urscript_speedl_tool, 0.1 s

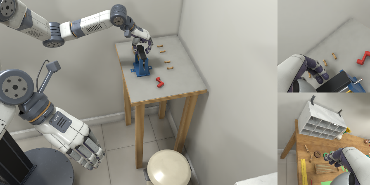R -145 548 295, 0 100 0, 92 0 -38, 96, tips 15 -12 123, 21 106 124, 4 106 125, -13 107 122, -28 104 102. L 19 761 930, -2 100 -1, -97 -2 -22, 36, tips 15 -21 124, 23 -72 125, 6 -72 125, -10 -40 63, -22 -39 57. Camera 886, 0 76 66, 100 -1 0

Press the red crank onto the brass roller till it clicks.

speedl(in_tool([0.000, 0.000, 0.000, 0.00, 0.00, 0.00]), a=5) # right
rq_move(0) # right
set_thumb([0.000, 0.000, 0.000]) # right
set_index([0.000, 0.000, 0.000]) # right
set_middle([0.000, 0.000, 0.000]) # right
set_ring([0.000, 0.000, 0.000]) # right
set_little([0.000, 0.000, 0.000]) # right
speedl(in_tool([0.000, 0.003, -0.081, 0.00, 0.00, 0.00]), a=5) # left
rq_move(159) # left
set_thumb([0.000, 0.000, 0.000]) # left
set_index([0.000, 0.000, 0.000]) # left
set_middle([0.000, 0.000, 0.000]) # left
set_ring([0.000, 0.000, 0.000]) # left
set_little([0.000, 0.000, 0.000]) # left
